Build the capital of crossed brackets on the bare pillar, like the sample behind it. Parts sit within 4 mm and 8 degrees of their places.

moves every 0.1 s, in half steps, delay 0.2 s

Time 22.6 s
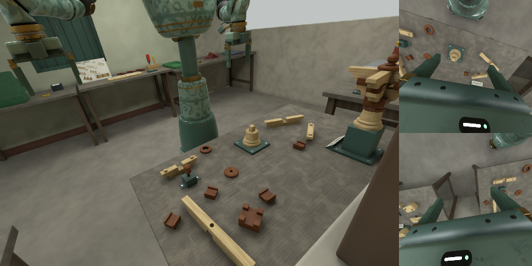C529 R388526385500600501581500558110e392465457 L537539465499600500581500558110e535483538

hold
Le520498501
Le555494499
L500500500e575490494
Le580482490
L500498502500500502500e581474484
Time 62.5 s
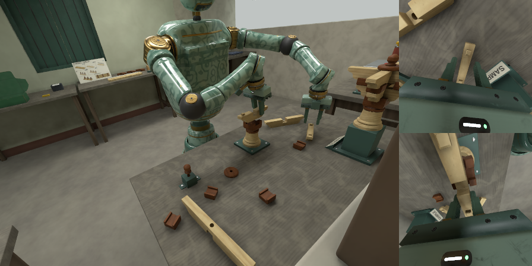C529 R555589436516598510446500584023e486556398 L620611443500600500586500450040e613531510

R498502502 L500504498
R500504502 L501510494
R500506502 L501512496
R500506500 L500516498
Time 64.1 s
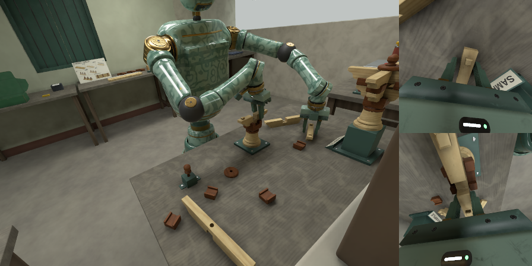C529 R555594436516598511446500584023e484559400 L620624442500600500586501450040e609539507

R498500500
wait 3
R498500500500500500510 L498498500500500500460
R498500500500500500509
hold
R500500502
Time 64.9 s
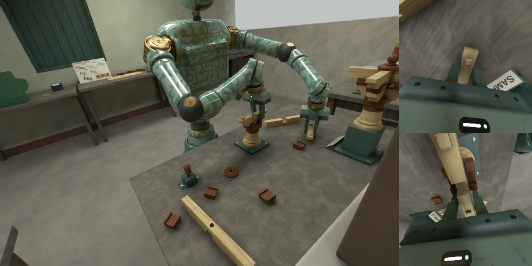C529 R555594436516598511446500584033e484559399 L620624442500600501586501450023e609539507

R500492502 L496490497500498500500
R500472502 L487474490500494500500
R493450493498502502500e509468481 L468456480500488500500
R478434481498506502500 L446444469500478500500e501460478
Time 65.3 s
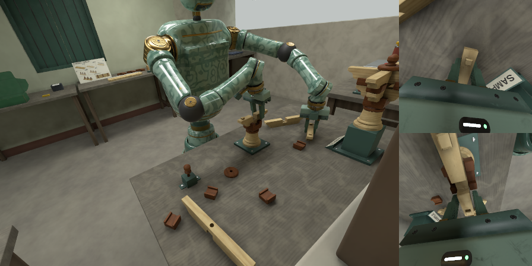C529 R555592436516598511446500584032e484559399 L619623441499600501587501451023e609539507

R461438463500512502500 L426438462500470500500
R441462440499518504500 L418436461502466500500
R429484428499522506503 L416438465502466500500
R425500424497524506500e411488468 L415440471500464500500
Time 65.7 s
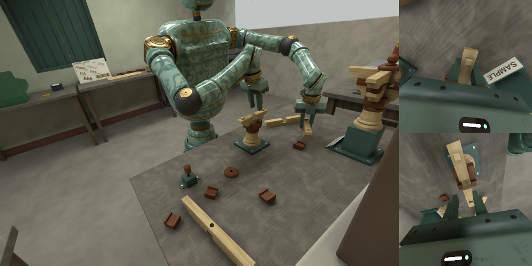C529 R549580430516598509452500588032e483550393 L607611434500600500594500467023e609531503

R425508424497524504504e406498480 L412442480500464502500
R425514426499522504500e405498485 L411444486500464502500
R425518426499522506504e406496492 L410444492500462500500
R427522426499524506500e409496498 L409446500500462500500
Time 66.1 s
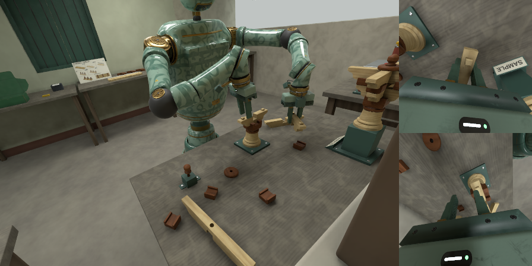C529 R534580413515599505468500595038e464546385 L588598428500600500600500493023e607522495

R427524426499524506504e413494505 L410448508500462502500
R427526428497522506500e416494509 L409452516502464502500
R429526428497522506503 L408456522502464502500
R429528428499522504500 L409460530500462500500
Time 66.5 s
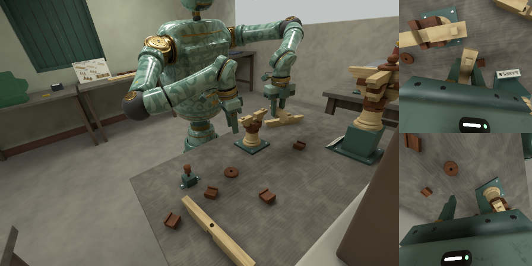C529 R518585397511599502485500599046e444546384 L569587428500600500598500522023e602511490

R429530428499522504504 L417470533500464500500
R429530428499522506500 L425484534502470502500
R431532428499522506500 L444498529502478502500
R433532429499522504500 L469510518500488500500
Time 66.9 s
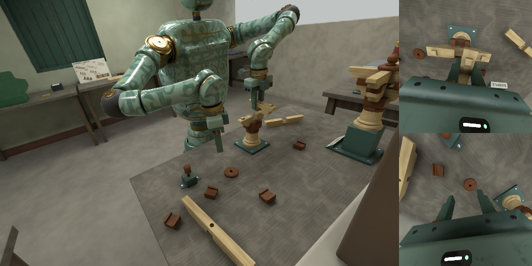C529 R502591380508600500501500600053e428543387 L549579434500600500588500547023e596500485

R430534430499522504500 L487514508500494500500
R430534430499522504500
R430536432501522504500
R430536430499522504500
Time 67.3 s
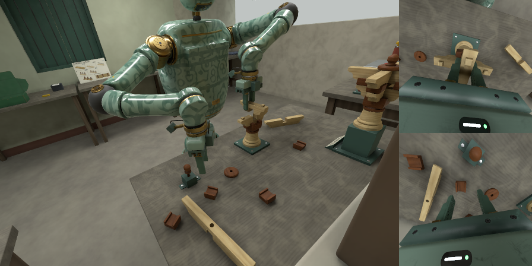C529 R487599364505600499518500598053e418539389 L543581437500600501584500554023e593498482

R432538431499522504500
R434540433501520504500
R439540440501518504500
R448536449499516504500
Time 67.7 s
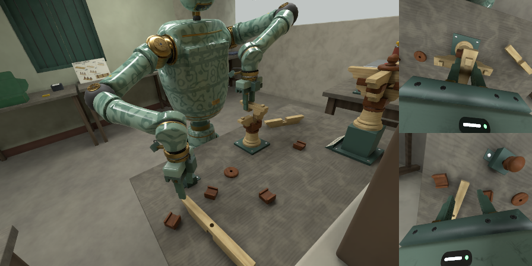C529 R472607349502600500534500594053e414538391 L543581437500600501584500554023e593498482

R461530461497512504500
R477524477500508502500
R489514489
R497504496498502500500
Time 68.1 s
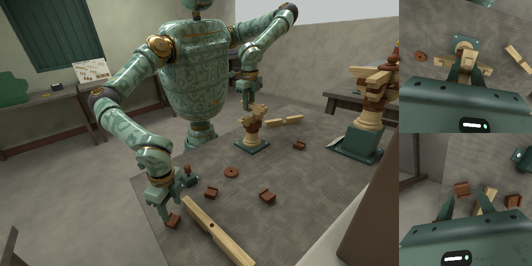C529 R462615338499600500544500590053e416541391 L543581437500600501584500554023e593498482

hold
hold
hold
hold
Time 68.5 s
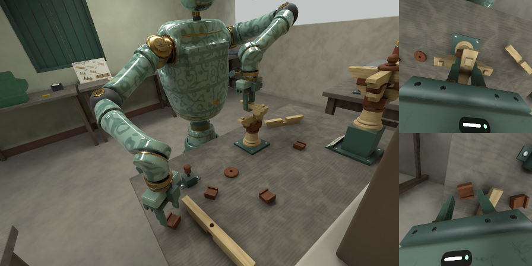C529 R461616337499600500546500589053e417542391 L543581437500600501584500554023e593498482

R502512502 L499508504
R502524502 L501518504
R502534500 L501522504
R502538500 L502522502498500500500
R502532502 L500520502
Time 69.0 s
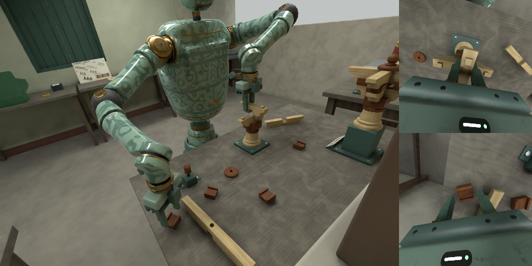C529 R461619337499600500545500589053e418544391 L543583438500600501584500554023e593499482

R500520502 L498518500
R498510500 L500514500
L500510500
L500510502
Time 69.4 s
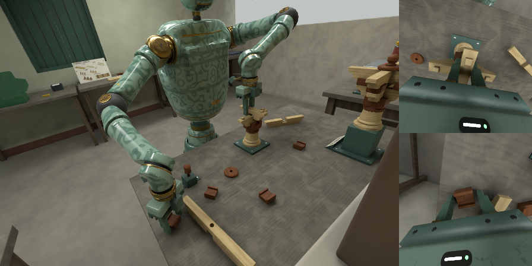C529 R462626337499600500545500589053e420547392 L543588438500600500584500554023e593502481

L498510502
L498512500
L498512500
L500512500
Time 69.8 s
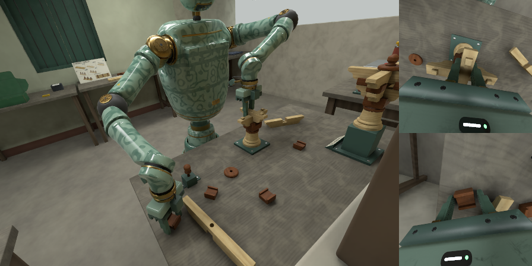C529 R461626337499600500545500589053e421547392 L543591438500600500584500554023e593504480

L500512500
L500510502
L500506502
hold
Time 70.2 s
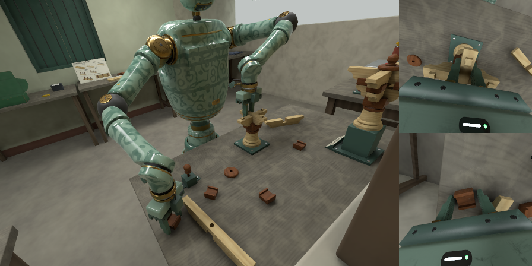C529 R461626337499600500545500589053e421547392 L543594437500600500584500554023e593506480

hold
L500502502
L500500502500500502510
L500500502500500500509
hold
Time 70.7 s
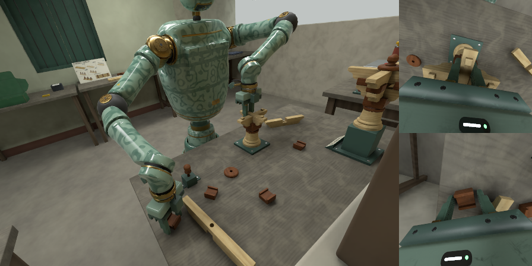C529 R461626337499600500545500589053e421547392 L543594437500600500584500554023e593506480

hold
hold
hold
hold
hold
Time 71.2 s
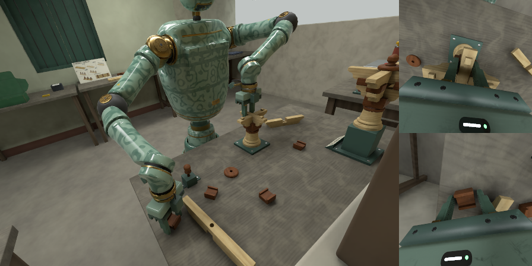C529 R461626337499600500545500589053e421547392 L543594438500600500584500554032e593506480

hold
hold
hold
hold
hold
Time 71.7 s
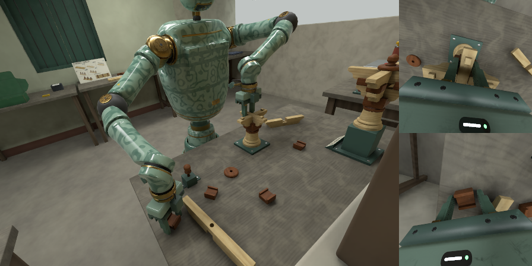C529 R461626337499600500545500589053e421547392 L543594438500600500584500554032e593506480

hold
hold
hold
R500498500500500500460
R500498500500500500460
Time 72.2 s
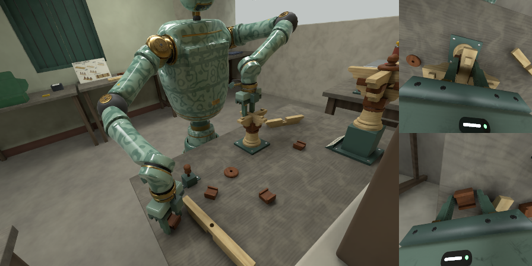C529 R461626337499600500545500589053e421547392 L543594438500600500584500554032e593506480

R500500500500500500463 L500500500
hold
R500488502 L500490500
R501468504 L500470500
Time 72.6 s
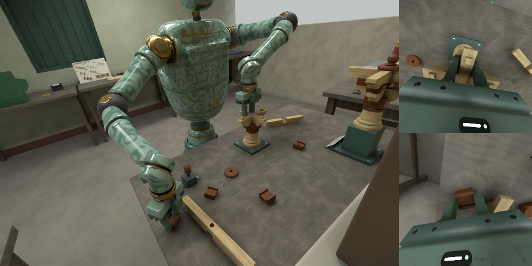C529 R461626337499600500545500589037e421547392 L543594438500600500584500554032e593506480

R507442511500502500500 L506448501
R517420522500504500500 L518426500
R530410536500506500500 L544436500500498500504
R542414550502508500500 L575474496
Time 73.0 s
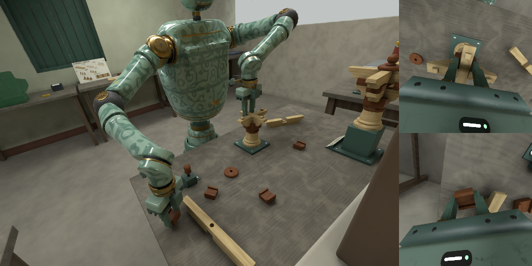C529 R462619338499600500546501589037e418544391 L544588437500600500584500554032e593502481

R551424559502510500500 L592512488500498500507
R556432564502512500500 L593536482500496500500
R559440570502512500500 L588550475500496498508
R563448573502512500500 L583556471
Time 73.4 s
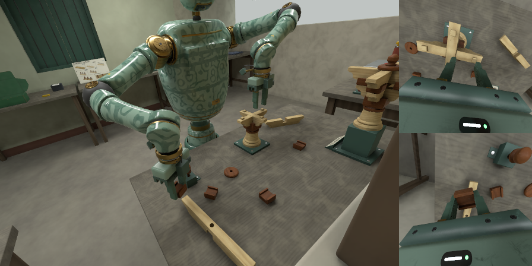C529 R470601348499600499551501586037e413536391 L558581436500600500583500555043e600499489

R565454575502514498500 L577562466500498500500
R566458577502514498500 L574566461500496500500
R568462580502514500500 L568568457
R570466580502514500500 L563568454498498498500
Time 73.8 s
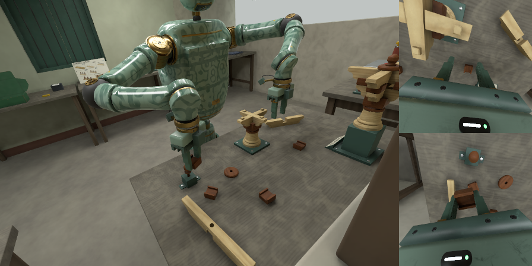C529 R484590363499600499559501581037e416534389 L576593430499600500582500557051e604510492

R570470580500514500500 L552566454498498498503
R570474580500514500500 L544560459
R568476582502514500500 L530550468
R570480582502514498500 L517536480
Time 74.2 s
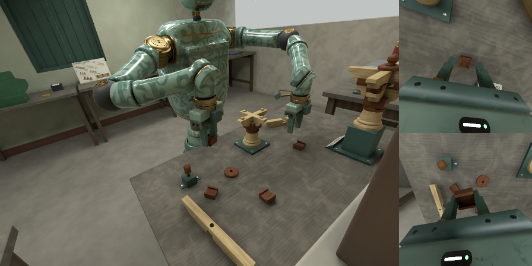C529 R498582381499600499567501574037e427536384 L590608421499600501581500559054e600524487

R570484582500514498500 L506520489
R570488582500514500500e594500490 L501508496498498500500
R570492582500516500500e599502497
R570498582500516498500e600502505
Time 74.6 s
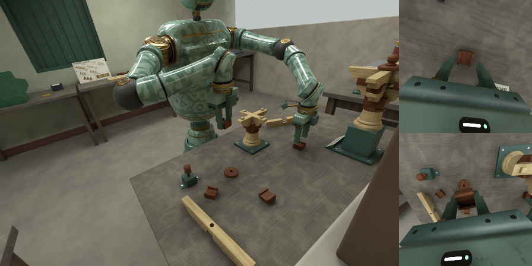C529 R514578398499600499575501566037e445535380 L595616417500600501581500559054e595532483

R565506575500514498500
R556516564502512498500
R540520546502508498500 L498498500
R521522527
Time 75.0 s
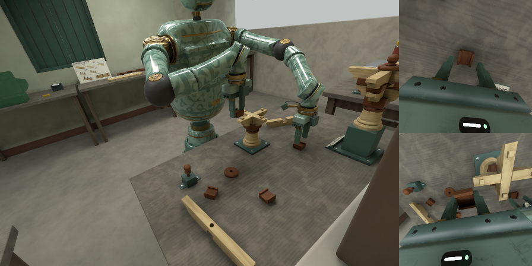C529 R528578416499600499582502557037e467535382 L595616416500600500580500560054e594532483

R509518511500502498500
R501508504
hold
hold
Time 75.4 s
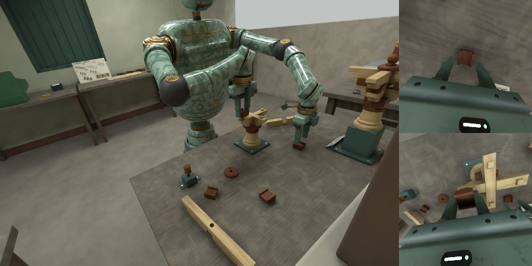C529 R534583423500600500584501554037e475538384 L595616416500600500580500560054e594532483

hold
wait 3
R498502502 L500510500
R498506502 L500524500
R500506502 L500534500500502498500
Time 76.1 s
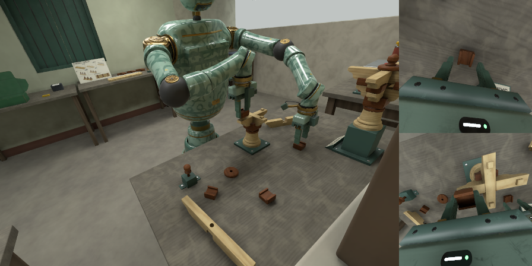C529 R534583423500600500584500554037e475538384 L595616416500600500580500560054e594532483

R500506500500502500500 L500538500
R500508500 L500532500500500500500
R500508500e497514504 L500522500
R500508502
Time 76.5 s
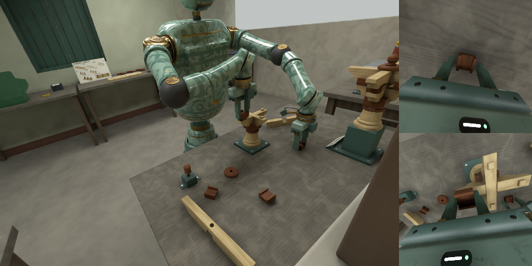C529 R534585423500600500585500553037e474539385 L595624416500600501581500559054e591537482

R498508502
hold
hold
hold
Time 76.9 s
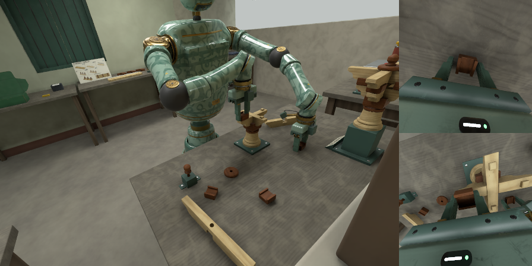C529 R534586423500600500585500553037e474541385 L595626416500600500580500559054e590539481

R500500500500500500510 L500500502500500500460
R500500502500500500509 L500500502500500500460
L500500500500500500463
hold
R500488500
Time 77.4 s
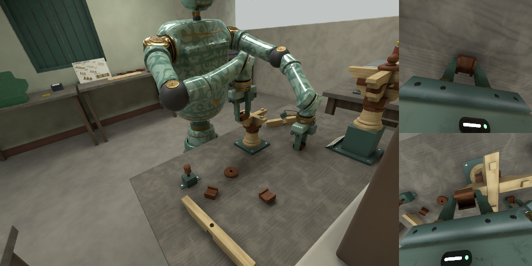C529 R534587423500600500585500553046e474542385 L595626416500600500580500559037e590539481

R500470500
R504452486498500500500 L498490502
R513440463494500497500 L498472502
R521450436491502495500e493470491 L496444501
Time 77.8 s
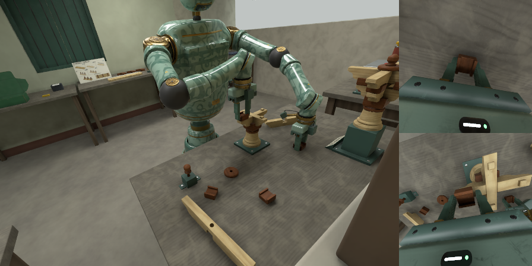C529 R534584423500600500585500553046e474539385 L595626416500600500580500559037e589539481

R526482413489502494500e484502496 L490418501
R525510402487502492504e480524501 L479406503e531428508
R521528400487502492500e477536503 L467404506
R515538401485502492500e477544507 L455406508502502500500
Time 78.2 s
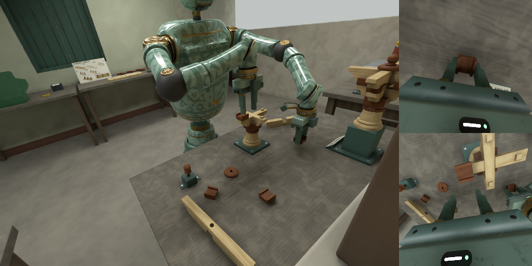C529 R538574410503600494585501553046e473533383 L594615416500600500581500559037e595532483

R511546403485502492500 L444412509
R505550404485502492504 L434422509500504500500
R500554407485502492500 L424432512
R496558411487502492500 L414442513502504502500
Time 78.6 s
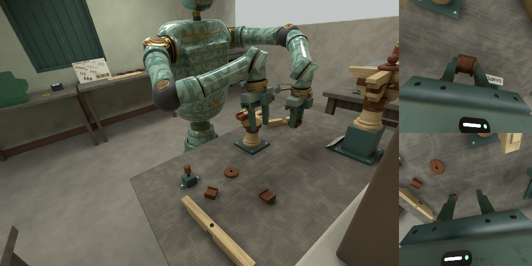C529 R543582389508598485586501551050e469542384 L585595417501600500581500559037e599516485

R491562414487502492500 L407454514502504502500
R487566416487502492500 L412470513
R484570421487502492500 L422486512500504500500
R485570431489502494500 L440498510
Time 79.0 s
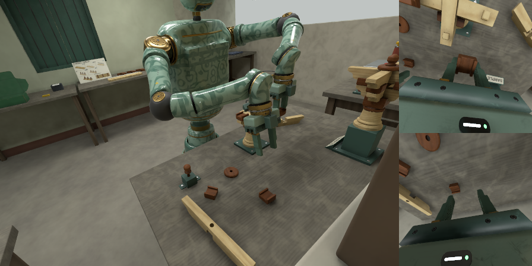C529 R542595369513596476587501550054e464550386 L567583420500600500583500556037e596506483

R485564446491502495500 L463508507
R491552464 L481510504
R494540483496500497500 L492506501
R497524496
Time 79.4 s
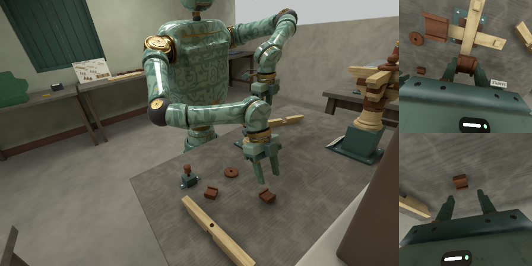C529 R539609354516594469588501548054e460555389 L554582421501600500584499555037e592503479

hold
hold
hold
hold
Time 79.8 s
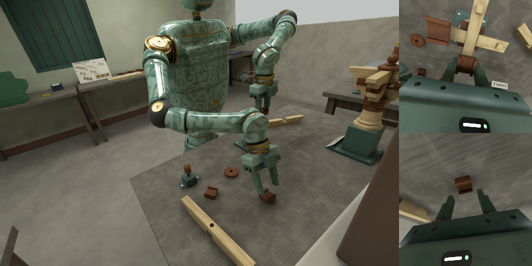C529 R538615351517593467588501548054e460557390 L553583421500600500584500555037e591504479

R500500500
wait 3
R500512500 L500502502
R500526500 L500506502
R498538500 L500508500
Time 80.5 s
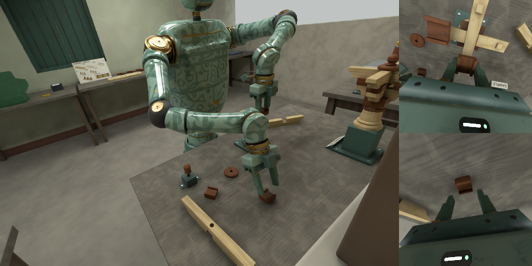C529 R538615351517593467588501548054e460557390 L553583421500600500584500555037e591504479

R500540500 L500506500
R498532500498500500500 L500506502
R500520502 L500508502
R500510502 L500510502
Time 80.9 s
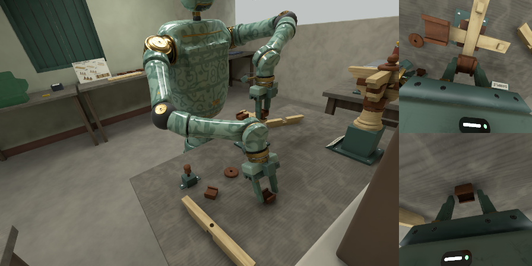C529 R538624351517593467588501548054e461560392 L554584421500600500584500555037e591505479

L500508500
L500504500
hold
hold
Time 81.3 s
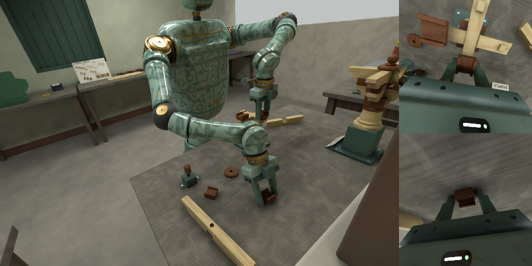C529 R538626351517593467588501548054e462561393 L554586421500600500584500555037e591506479

R500498500500500500460 L498502502500500500510
R500498500500500500460 L498502502500500500509
R500498500500500500460
R500498502500500500490 L500498500
R499490506500498500490 L500486500
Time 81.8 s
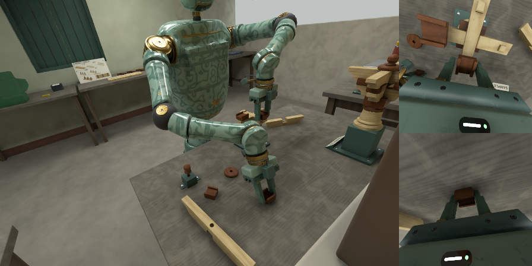C529 R538626351517593467588501548037e462561392 L554587422500600500584500555046e591507478

R500472514500494500490 L500468500
R502452531500484500500 L505444507500498500500
R503438553500472500500 L514420516502492500500
R503432567500466500500 L526422530504482503500
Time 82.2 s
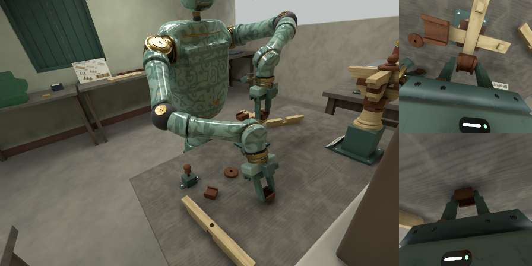C529 R538623352518593467587501550037e461560392 L554583421500600500584500555046e591505479

R505434571502464500500 L542450546503472504500
R505438571502462500500 L553482555505466505497
R505438571502462502500 L555506558507464505500
R504440573500462502500 L553522557505464505500
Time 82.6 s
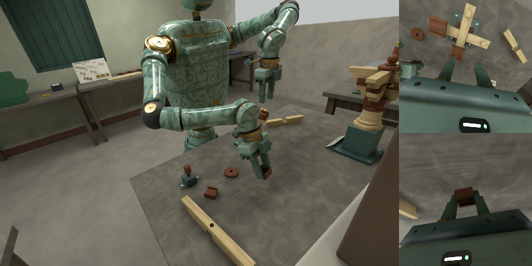C529 R539609365525593472573501569037e454557389 L559569428499600501576500565046e597494487

R504444573500462500500 L553534557505464505500
R504446573502462500500 L555542560505464505500
R505446571502464500500 L555548558503464506500
R503448571502464500500 L553552555503464506497
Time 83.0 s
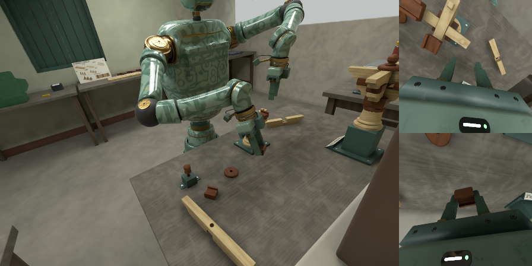C529 R540596381532593480550501586037e451553387 L571573440494600504556500583043e606494499

R503450573500462502500 L553556555503464506500
R503452573500462502500 L553560555503464506500
R504454575502462500500 L553564557503464506500
R504458573502462500500 L553566555501466506500
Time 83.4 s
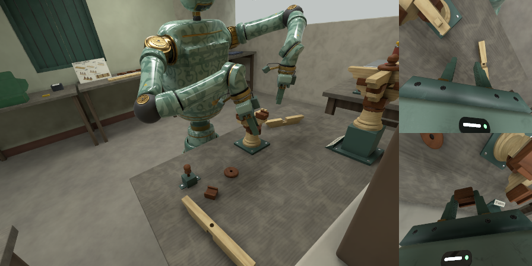C529 R540585396536593490525501597037e452549385 L583585453488599504531500595040e614500513

R503460573500462500500 L552570553499466506500e518552563
R503464573500462500500 L548568549499468504500e513554558
R501468573500462502500 L541562542499472504500
R501474571502464502500 L528550530500480502500
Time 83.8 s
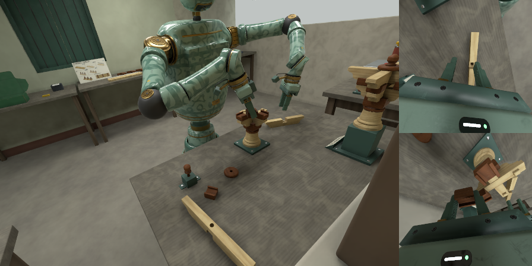C529 R541576412537593500497501600037e458545383 L594600465482598501504500600040e618510527

R501482571502464500500 L518536518500488500500
R501492571502464500500 L509520507500494500500
R501506571500464500500 L502506502
R502526563500468500500
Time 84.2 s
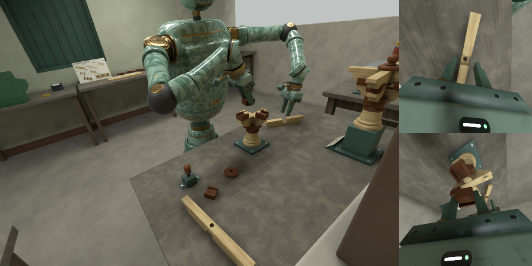C529 R541570427535593511469501595037e466542384 L601611472480598497488500599040e619518534

R500548546500476500500
R499552526502486500500
R498540512
R499524504
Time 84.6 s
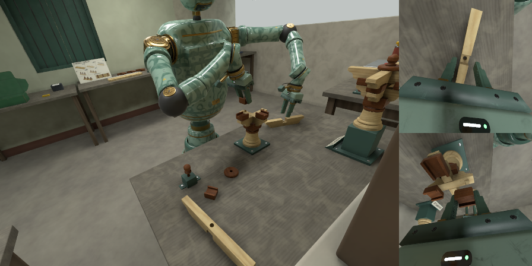C529 R542576441531593518448500585037e472548387 L602612472479598497487500599040e619518534

hold
hold
hold
hold
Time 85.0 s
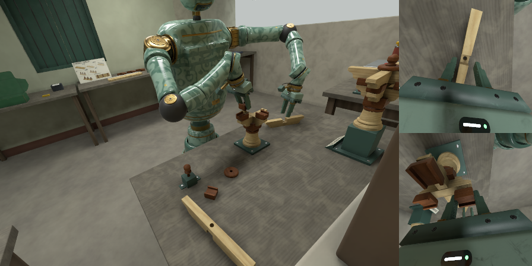C529 R541582442530593520446500584037e470553389 L602612472479598497487500599040e619518534

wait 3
R500504502e499510506
R500508502e501514508
R500508502
R500506502
